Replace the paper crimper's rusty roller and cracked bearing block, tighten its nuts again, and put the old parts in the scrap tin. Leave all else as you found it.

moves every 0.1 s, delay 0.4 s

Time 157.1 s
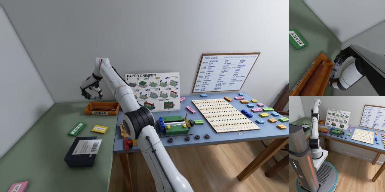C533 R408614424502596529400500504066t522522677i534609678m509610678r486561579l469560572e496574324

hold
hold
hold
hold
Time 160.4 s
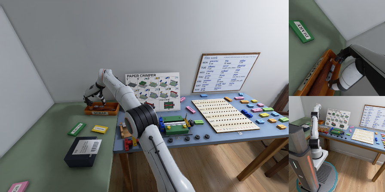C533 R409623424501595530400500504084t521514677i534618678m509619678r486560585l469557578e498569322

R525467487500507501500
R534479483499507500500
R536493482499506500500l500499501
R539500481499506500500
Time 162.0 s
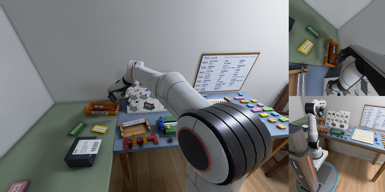C533 R468604399509596525409497542084t521513677i534619678m509619678r486557593l470556584e531535277

R553499505499508499500
R553499505499507499500
R554499505499508499500
R554499505499508499500
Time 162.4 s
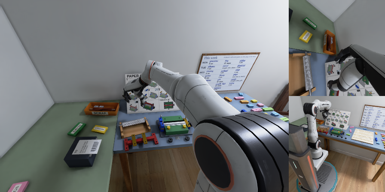C533 R491604400510597523415497552084t521513677i534619678m509619678r486557593l470556584e535534272

R552499505499507499500
R552499505499507499500
R553500505499508499500
R552500504499508500500
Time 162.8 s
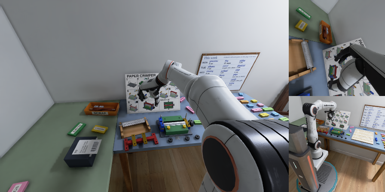C533 R514604402512597520421497562084t521513677i534619678m509619678r486557593l470556584e536534270

R552500505499507500500
R552499505499507499500
R553499505499508499500
R552499504499508499500
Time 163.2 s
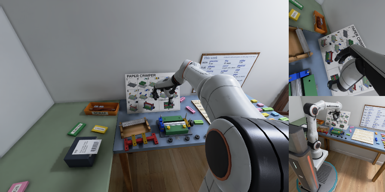C533 R537604404513597518429497570084t521513677i534619678m509619678r486557593l470556584e538534272

R552500504499508499500
R553500504499508499500
R551500504500507500500
R552499504500507500500
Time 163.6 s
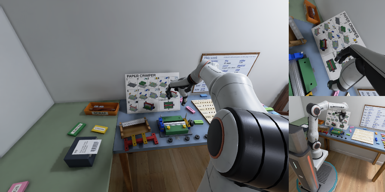C533 R564604406515598514439498579084t521513677i534619678m509619678r486557593l470556584e541535277

R553499504499508499500
R552500504499508499500
R552500504500508499500
R541499503500506499500
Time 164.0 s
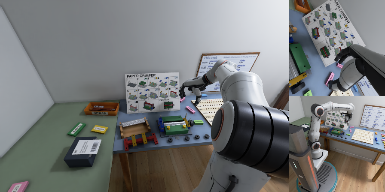C533 R584604408515598512447498585084t521513677i534619678m509619678r486557593l470556584e547537284

R520499501
hold
hold
hold
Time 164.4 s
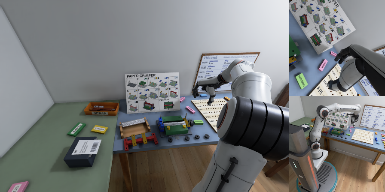C533 R605604410516598509456499590084t521513677i534619678m509619678r486557593l470556584e555541291

hold
hold
R498499499
hold
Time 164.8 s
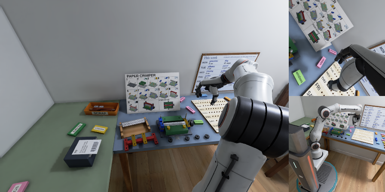C533 R606605410517598509457499590084t521513677i534619678m509619678r486557593l470556584e556541291

hold
R499499499
hold
R510499501500502500500
R531498503500505501500
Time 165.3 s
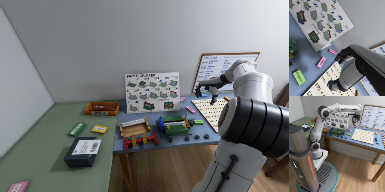C533 R606605410517598509457499590084t521513677i534619678m509619678r486557593l470556584e556541291

R548499505500506501500
R554500504500507501500
R552500504500508500500
R550499504500508500500
R550499503500507500500
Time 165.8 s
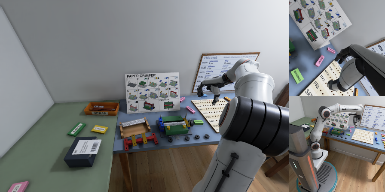C533 R615604411517598508461499592084t521513677i534619678m509619678r486557593l470556584e562544296

R546500502500506499500
R537500502500506499500
R529499502500505499500
R520498502
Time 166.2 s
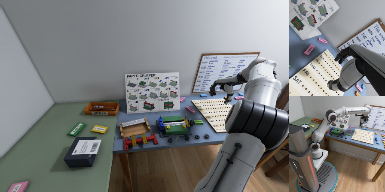C533 R638604413516599505472499596084t521513677i534619678m509619678r486557593l470556584e575554304

R509498500501501499500
hold
hold
R499499500
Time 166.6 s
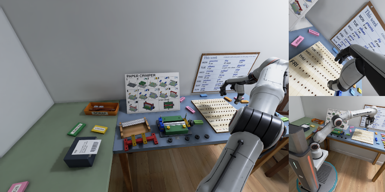C533 R653605414516599503479500598084t521513677i534619678m509619678r486557593l470556584e584565310

hold
hold
B499497500
B497486500
